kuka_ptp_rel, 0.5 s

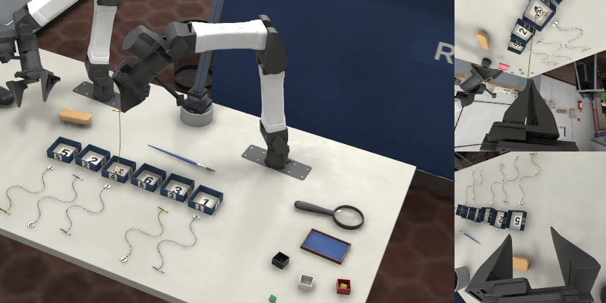R joints -44 -9 131 59 45 114, 329 -354 119, 48 52 -71, 45 -84 -32, 75. L joints 47 8 80 51 79 -13, 334 -32 223, 30 -60 -74, 90 44 1, 3. Camera 1635 860 1357, -71 -32 -63, -47 88 7

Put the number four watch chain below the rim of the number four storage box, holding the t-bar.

L: PTP_REL {A1 1.43, A2 4.56, A3 10.59, A4 -8.14, A5 2.51, A6 -0.25}
L: GRIP(0.0)
